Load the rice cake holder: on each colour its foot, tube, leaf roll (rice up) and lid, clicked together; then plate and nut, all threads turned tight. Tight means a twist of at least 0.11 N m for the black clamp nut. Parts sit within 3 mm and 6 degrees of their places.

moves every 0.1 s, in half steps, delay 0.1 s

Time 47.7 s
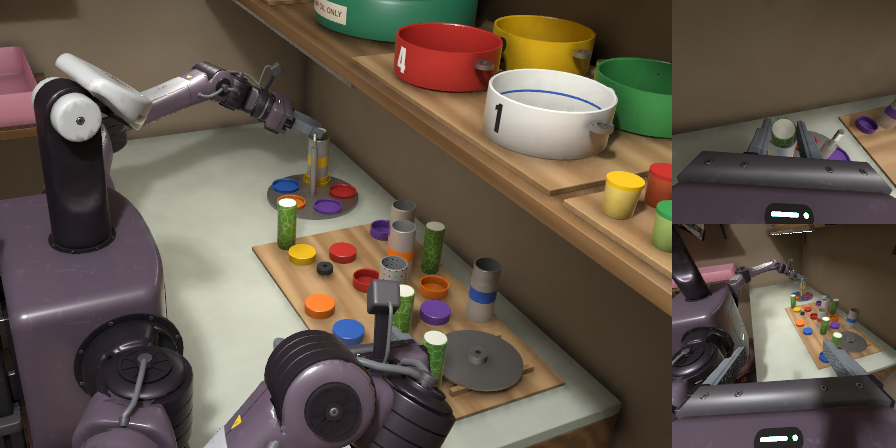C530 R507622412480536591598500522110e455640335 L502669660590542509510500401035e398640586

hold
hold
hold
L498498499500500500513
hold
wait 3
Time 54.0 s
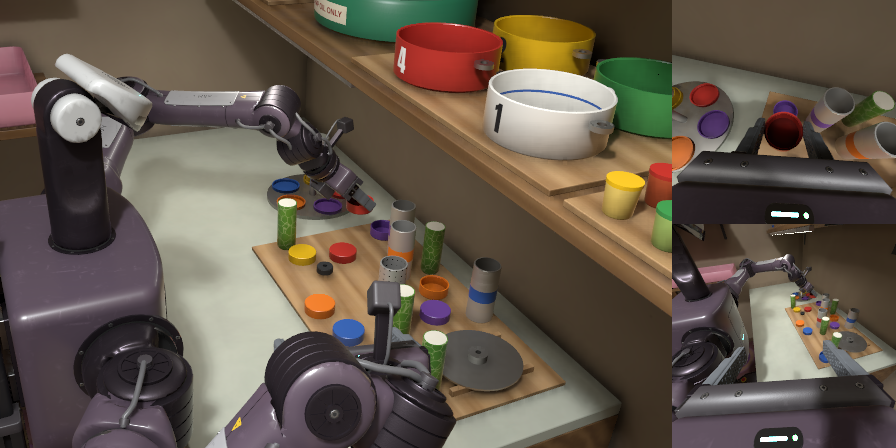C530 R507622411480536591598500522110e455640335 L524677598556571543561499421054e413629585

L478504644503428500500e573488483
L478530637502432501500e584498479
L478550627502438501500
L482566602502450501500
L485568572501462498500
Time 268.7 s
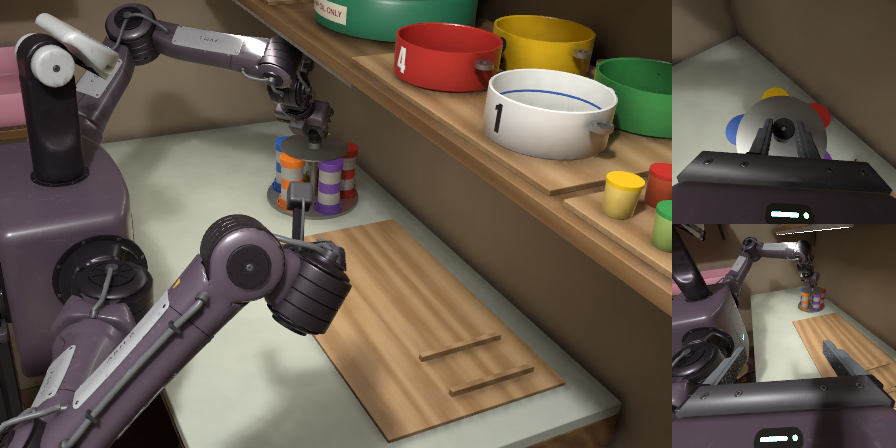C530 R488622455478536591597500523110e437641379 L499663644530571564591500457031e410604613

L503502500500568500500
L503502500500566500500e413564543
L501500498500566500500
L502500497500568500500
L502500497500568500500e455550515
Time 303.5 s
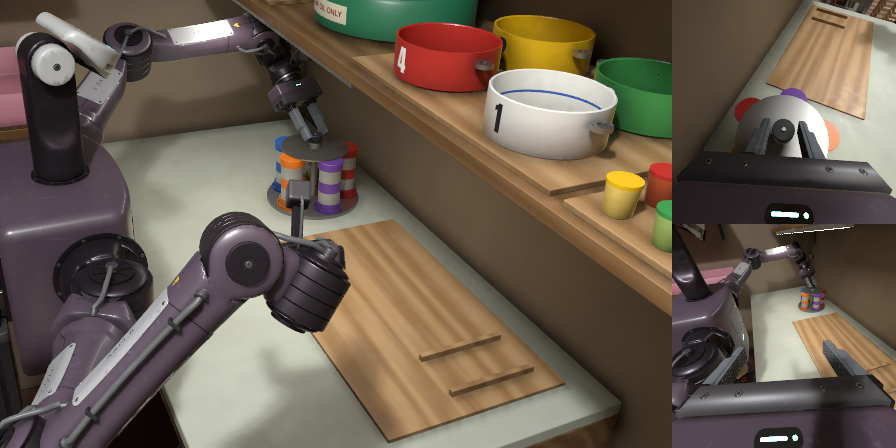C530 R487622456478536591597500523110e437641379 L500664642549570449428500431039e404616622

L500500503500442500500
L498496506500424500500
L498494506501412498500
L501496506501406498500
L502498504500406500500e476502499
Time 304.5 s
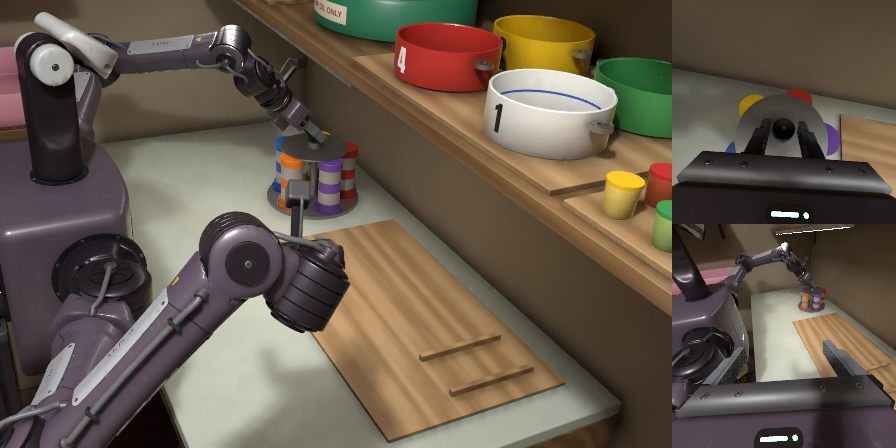C530 R487622456478536591597500523110e437641379 L500665644557571542560499420039e388622626

L496494502503458500500
L495498503500486500500
hold
L496500502
hold
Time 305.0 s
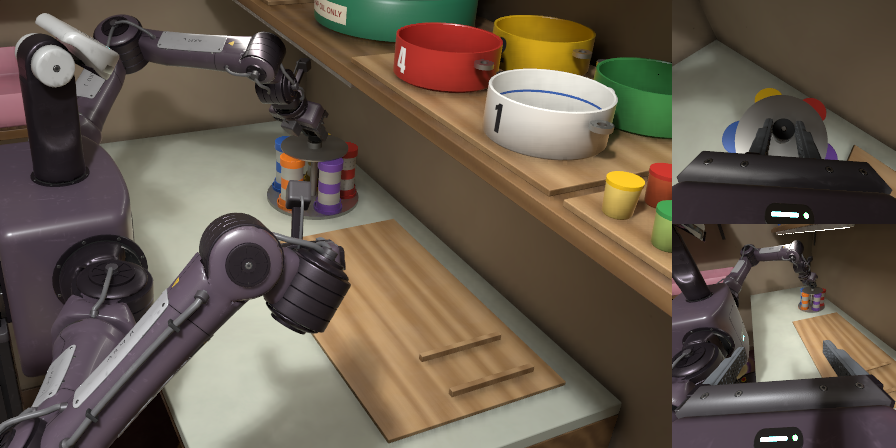C530 R487622456478536591597500523110e437641379 L500664644538570560585500447031e403612620

hold
hold
L500500500500530500500
L501500498500558500500
L501500498500568500500
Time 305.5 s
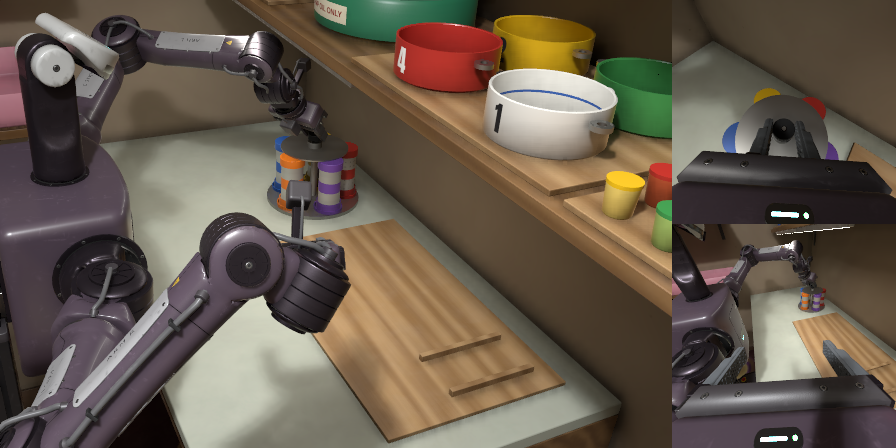C530 R488622455478536591597500523110e437641379 L500664644542571557580500440031e399613622

L500500497500570500500e420546521
L501500496500570500500
L501500496500570500500
L501500496498568499500
L501500496498568499500
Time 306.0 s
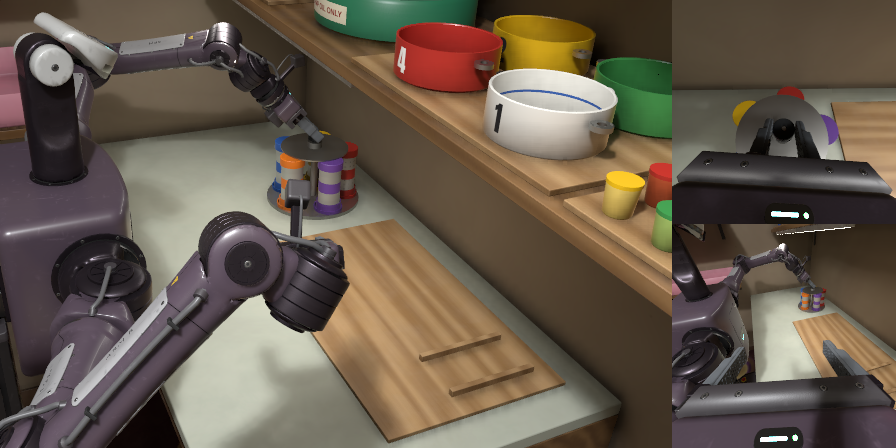C530 R487622456478536591597500523110e437641379 L500664643568571519526500403031e380625627

L499500494500568500500
L498500496503568500500e532482497
L498502496503568500500
L495502496502570501500
L495504496502570501500
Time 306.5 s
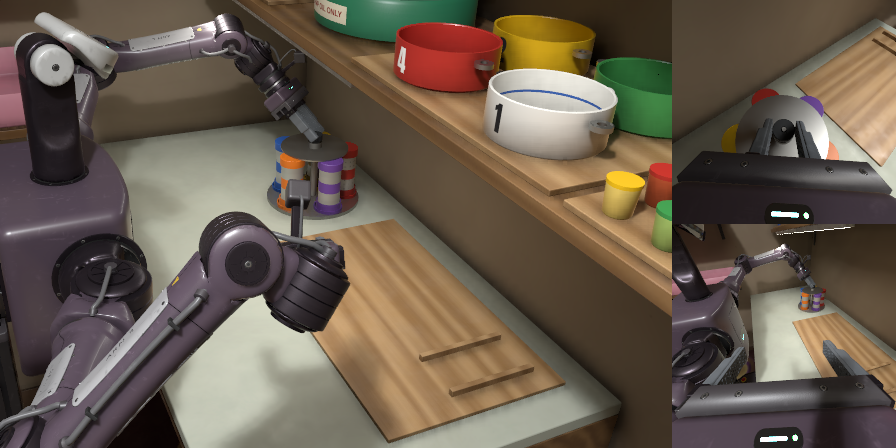C530 R487622456479536591597500523110e437641379 L500664642566570474463500407032e385624627

L495502496502564501510
L497500498502538501508
L500500497502514501500
hold
hold
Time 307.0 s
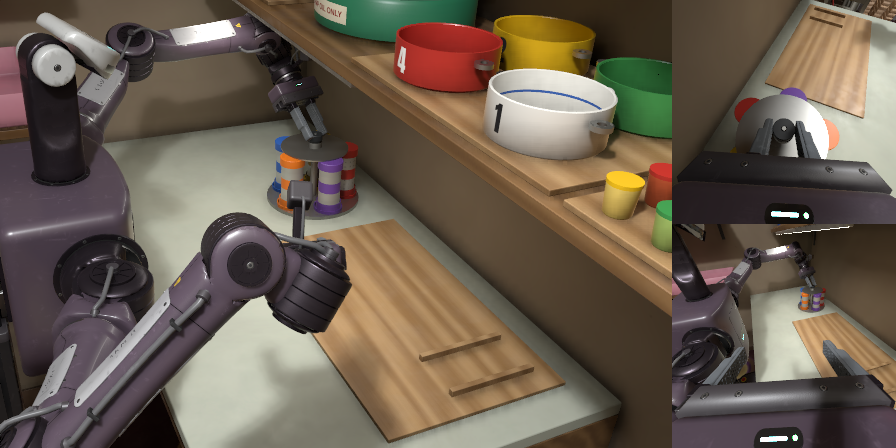C530 R488622456478536591597500523110e437641379 L500664642548570448426500432031e405616622

hold
L498500499500494500500
L500502500500470500500
L499500502500444500500
L496496505502430501500
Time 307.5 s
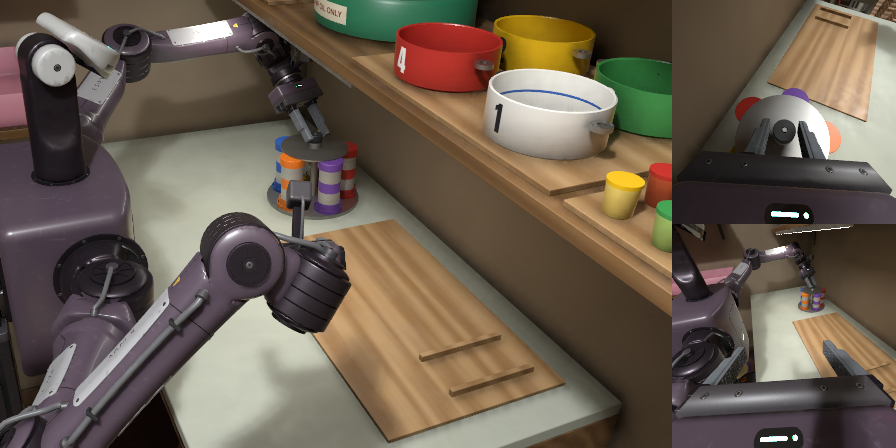C530 R488622456478536591597500523110e437641379 L501665641552571452433499426040e401618624

L498494506503416500500
L501494506501404498500
L501496506501400498500
L499498504500400500500
L499500504500400500500e547458491
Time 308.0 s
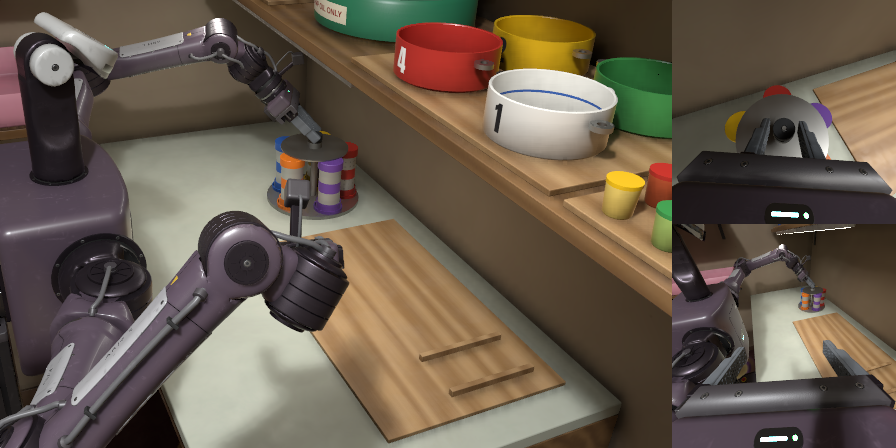C530 R487622456478536591597500523110e437641379 L500664643570571506508500400040e379629628

L498500506500398500500
L495498506500398500500
L496500502502402501500e643426444
L496502499502412501500e637406412
L493500502502422501500e623402385
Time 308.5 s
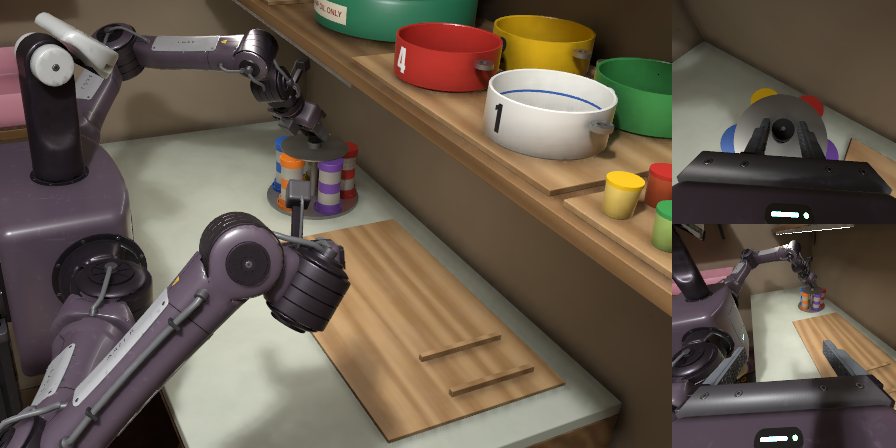C530 R487622456478536591597500523110e437641379 L500665644538571559585499447040e403614621

L489494504502436501487e598430391
L492492504500466500500e555470436
L495496503500490500500
hold
hold
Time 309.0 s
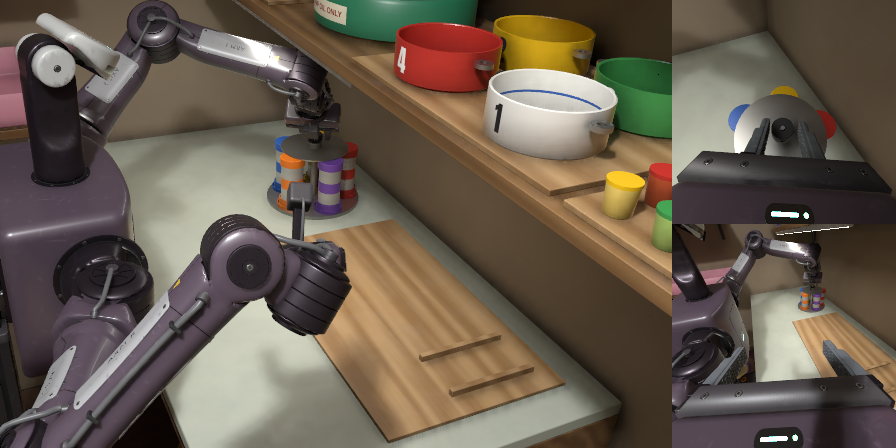C530 R488622455478536591597500523110e437641379 L499664644508571570599500489035e423599602

hold
hold
L497500500500500500495
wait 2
L499500502500526500500
L502500501500552500500
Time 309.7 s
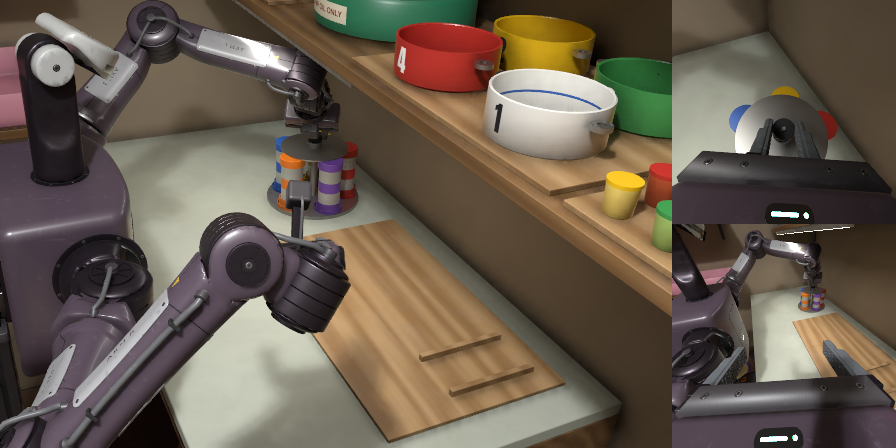C530 R488622456478536591597500523110e437641379 L499664644508571570599500489031e423599602

L503500500498562499500
L501500498498564499500e401534568
L502500497500566500500e400566576
L502500497500566500500e406584571
L502500497500566500500e416588556
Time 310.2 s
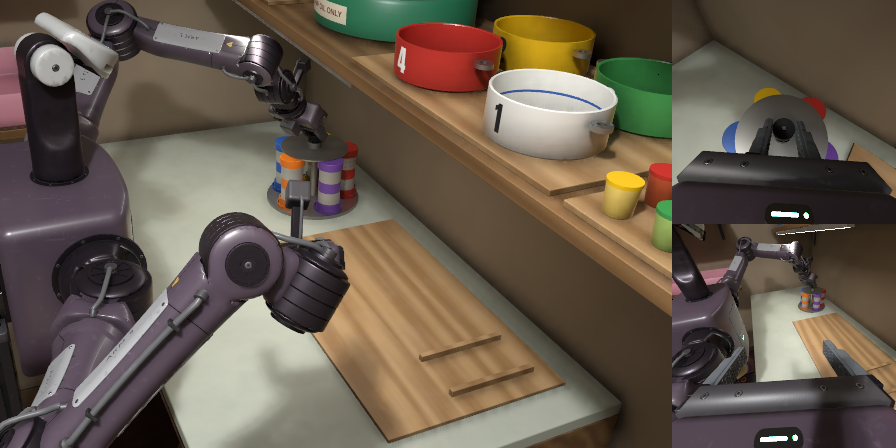C530 R487622456478536591597500523110e437641379 L500664644542570557580500440032e399606618

L501500498500564500500
L501500498500554500500
L500500497500546500500
L500500497500542500500
L498500496502542501500
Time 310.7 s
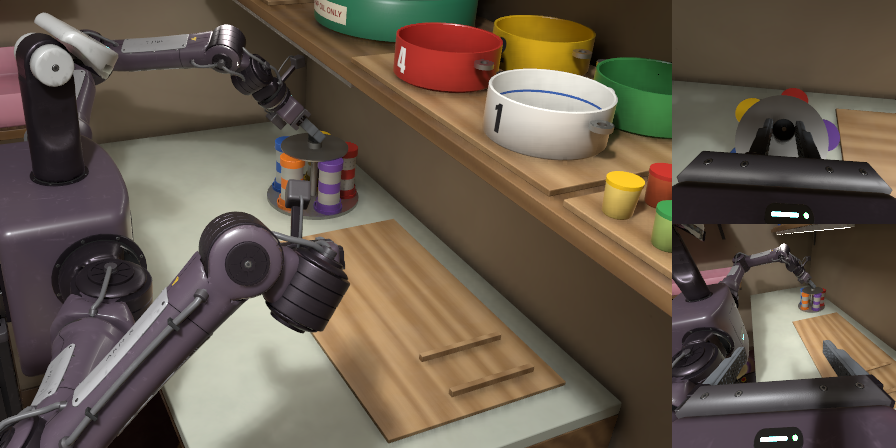C530 R487622456478536591597500523110e437641379 L500664644565570528539500408032e381622626

L498500496502550501500
L498498496500552500500
L497498498500534500500
hold
L498498499
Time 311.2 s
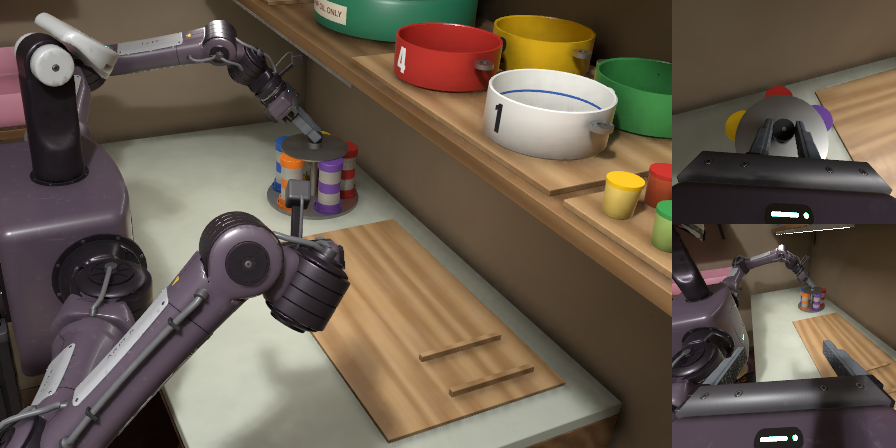C530 R487622456478536591597500523110e437641379 L500665643571570501501499400031e378626627

hold
L498498499500506500500
L498498499500522500500
L498498496500538500500
L497498498503544500500
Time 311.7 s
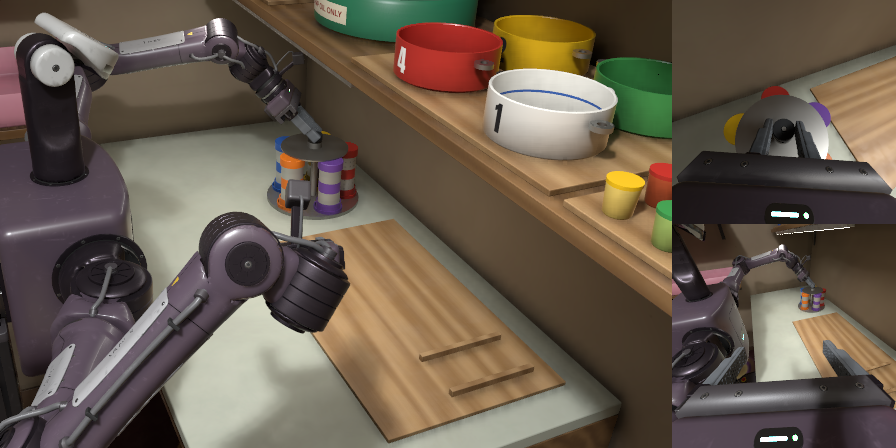C530 R487622456478536591597500523110e437641379 L500665643570571493490499400031e379626627

L497498498503542500500
L497500498500540500500
L497500498500540500500
L497500498502548501500
L495500496502554501500e589474483
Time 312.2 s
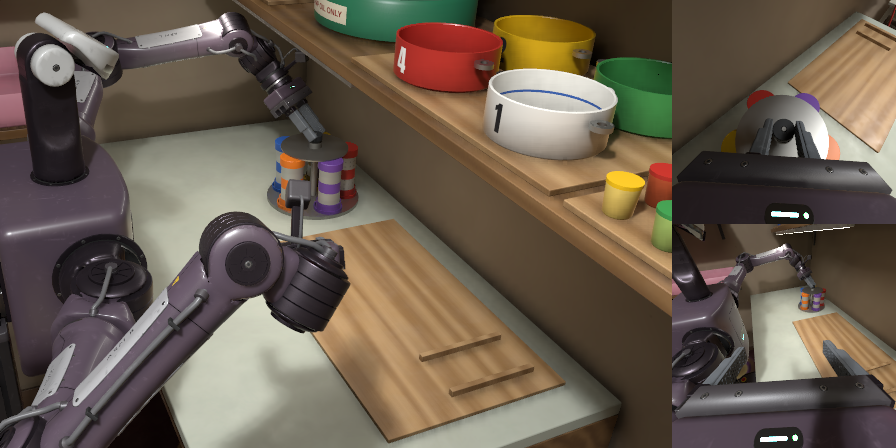C530 R487622456478536591597500523110e437641379 L500664642562570466453500412031e387622627

L500500497500536500500
L500500497
hold
hold
L498500499501500498507
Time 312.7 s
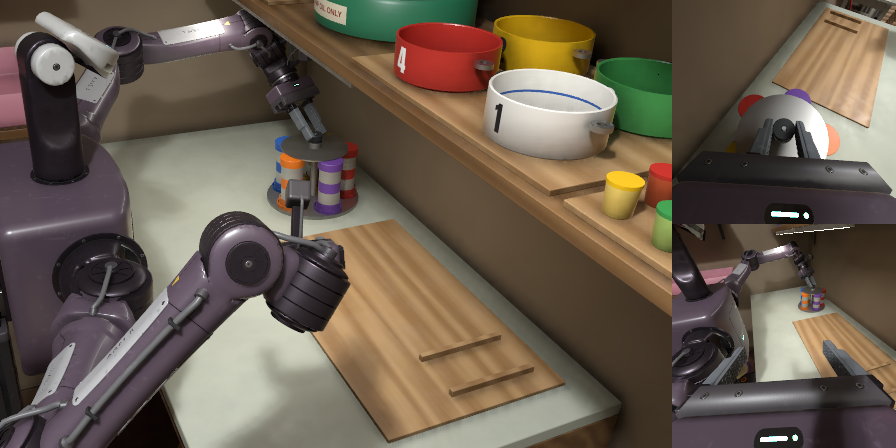C530 R487622456478536591597500523110e437641379 L500664642554570454435499424031e399618624

hold
L498500499503500500510
L498500499503500500508
hold
hold
L498498499500494500500
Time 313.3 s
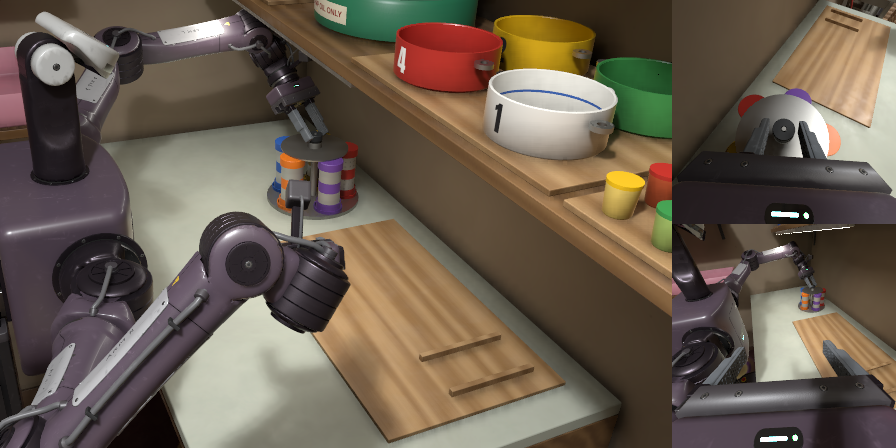C530 R487622456478536591597500523110e437641379 L500665642554571455435500424041e399618624

L500500500500468500500
L500500503500438500500
L498496506500418500500
L498496506501408498500
L499498504501402498500
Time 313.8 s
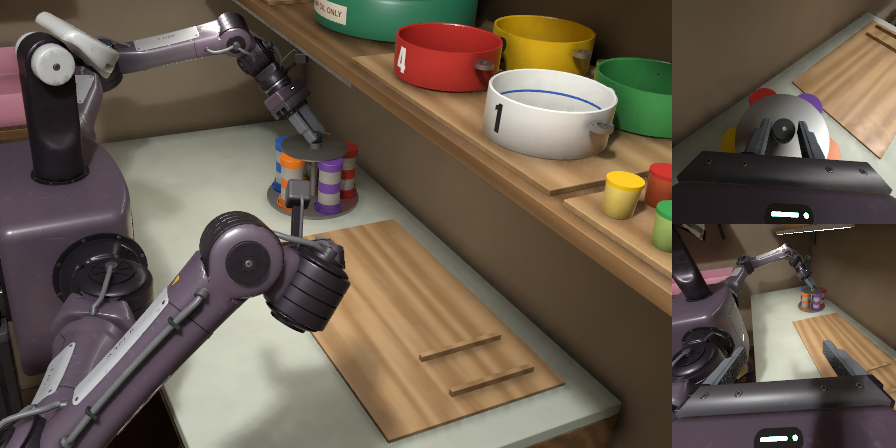C530 R487622456478536591597500523110e437641379 L500665642567571479471500404039e384627628

L499498504500400500500e505486497
L499498504500400500500
L498498506500400500500
L498498503501424498488
L497498500503464500500e547470486
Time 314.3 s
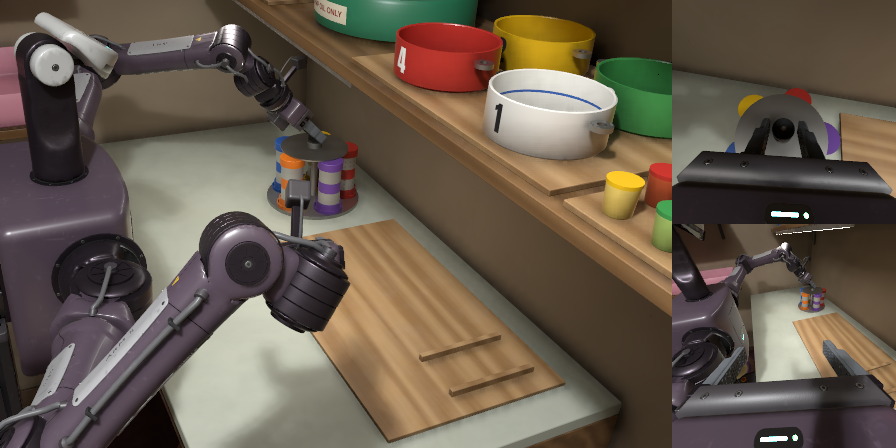C530 R487622456478536591597500523110e437641379 L500665644557571541559500420039e388622627

hold
L495498503500498500500
hold
hold
L498498499498500499495
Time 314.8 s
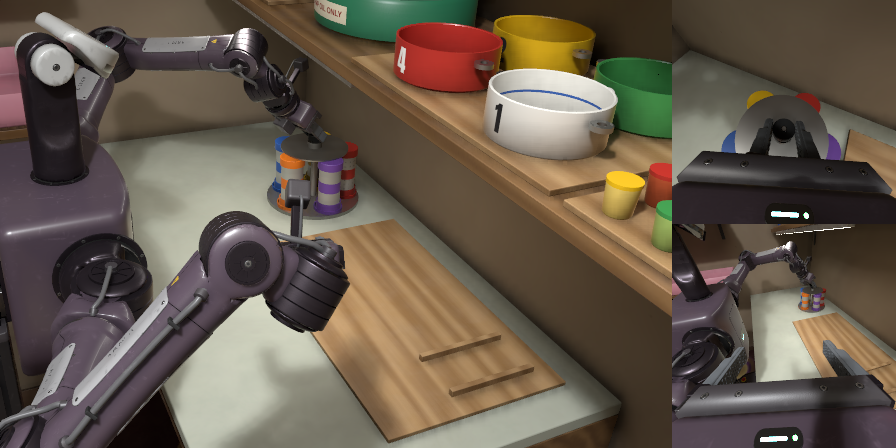C530 R487622456478536591597500523110e437641379 L500665644549570551572500430031e394619625

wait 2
L498498499500518500500
L500498497500538500500
L500498497498544499500
L501498498500542500500
L503498500502542501500
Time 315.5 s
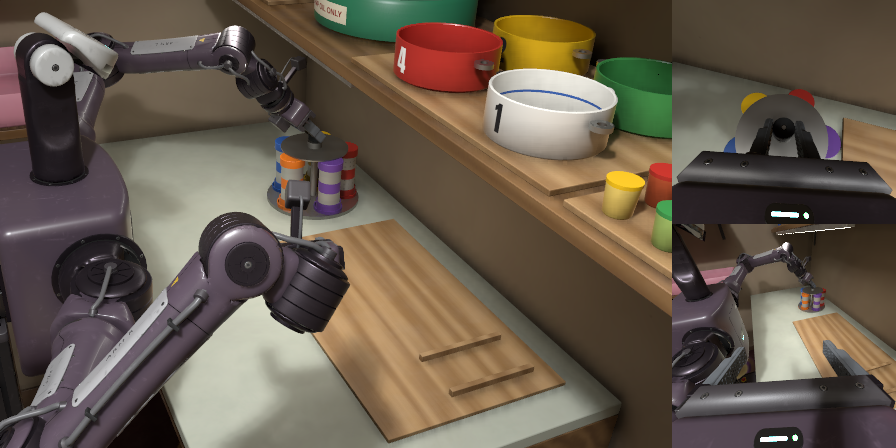C530 R487622456478536591597500523110e437641379 L500665643559571539556499417031e386623627

L501498498500544500500
L498498496501550498500
L497498495501554498500
L497498498500536500500
hold
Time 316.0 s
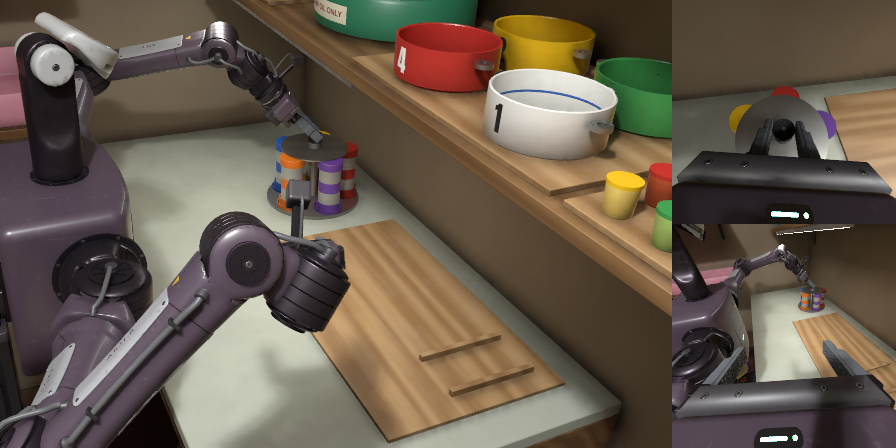C530 R487622456478536591597500523110e437641379 L500665643570570511515500401031e379629628

hold
hold
L500498500501502498530
hold
hold
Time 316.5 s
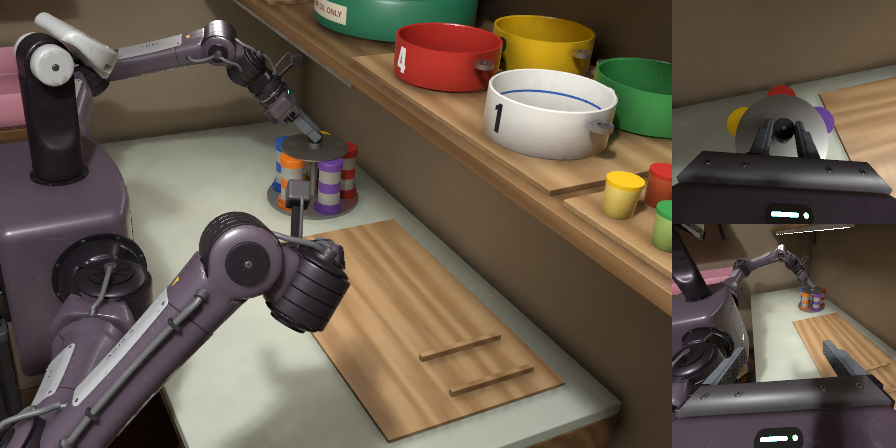C530 R487622456478536591597500523110e437641379 L500664643571570507510499401030e379630628

hold
L498500499502500501500
hold
L498498499
L498490499501500498500e497490498
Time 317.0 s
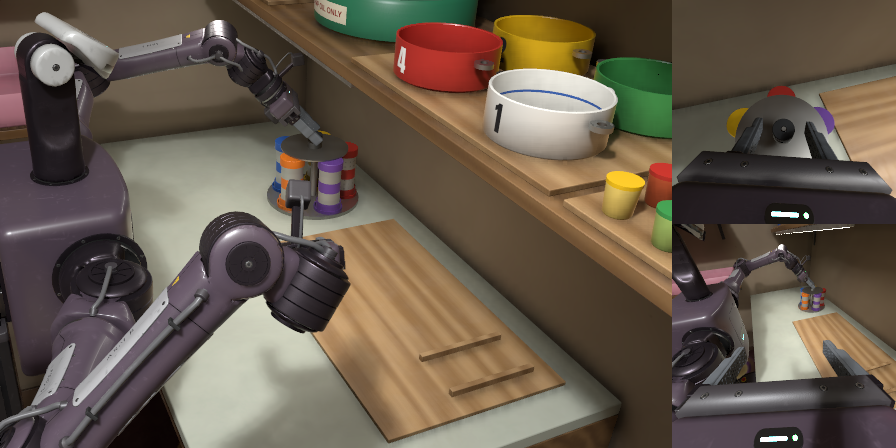C530 R487622456478536591597500523110e437641379 L500664643570571507510500400060e379630628

L500478500505500494500
L499452502510500487500
L500436503512500484500
L501438498512500484500
L499454492509500489500
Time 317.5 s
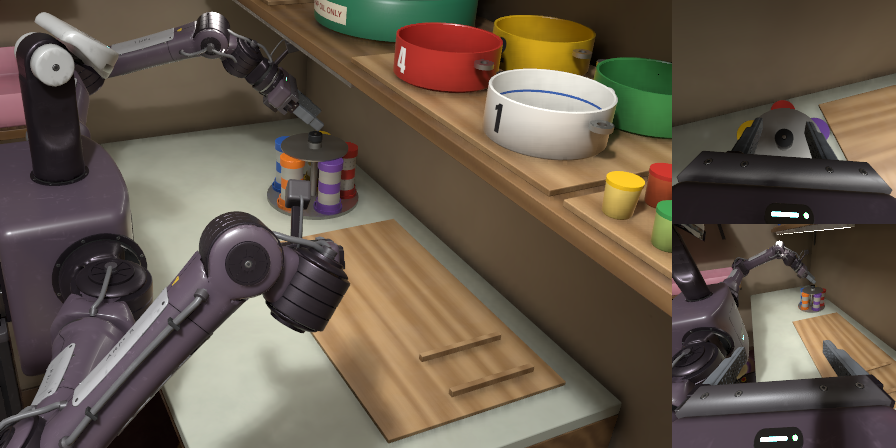C530 R487622456478536591597500523110e437641379 L501654643577563512510507401060e376629628

L500474474503500492500
L500492452
L503498421498500499500
L506498398497500498500
L499504388496500499500e515480497
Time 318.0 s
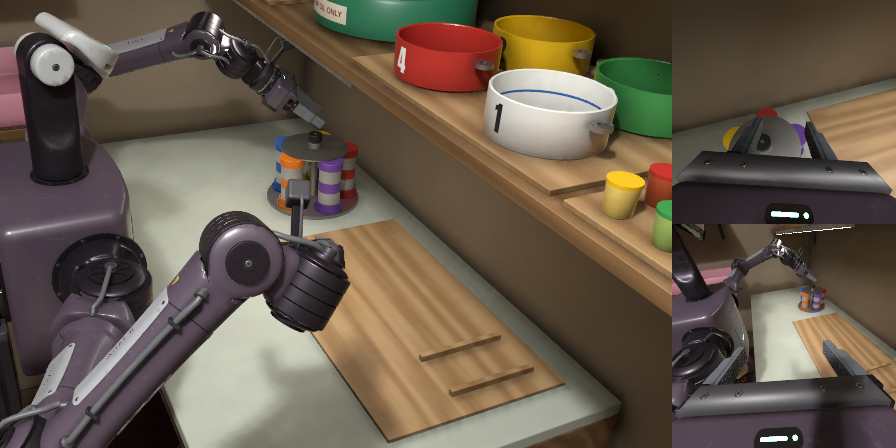C530 R487622456478536591597500523110e437641379 L502649630580559514511508401060e375629628

L491514391493500505500
L478530414490500513500
L470548441488502521500
L475542467491502518500
L484528485493500512500
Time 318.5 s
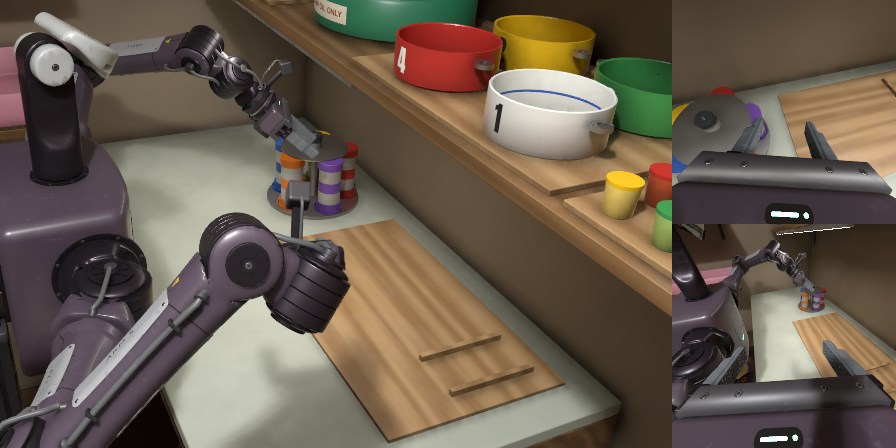C530 R487622456478536591597500523110e437641379 L498657607573568509510502401060e379624627

L491512495
hold
hold
hold
hold
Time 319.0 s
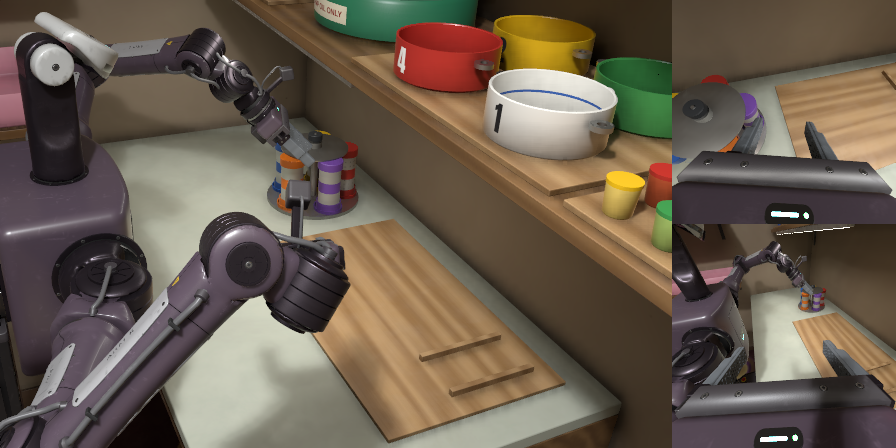C530 R487622456478536591597500523110e437641379 L497659605571570507510500401060e380624627

hold
hold
hold
hold
hold
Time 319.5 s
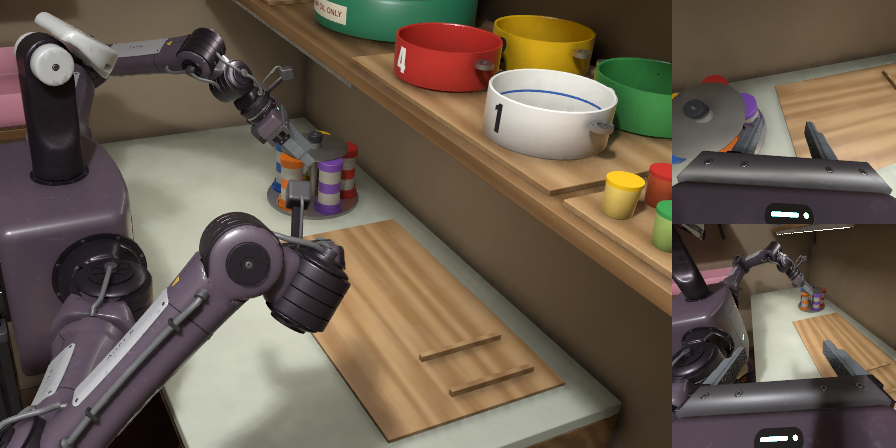C530 R487622456478536591597500523110e437641379 L497659605571570507510500401060e380624627

done
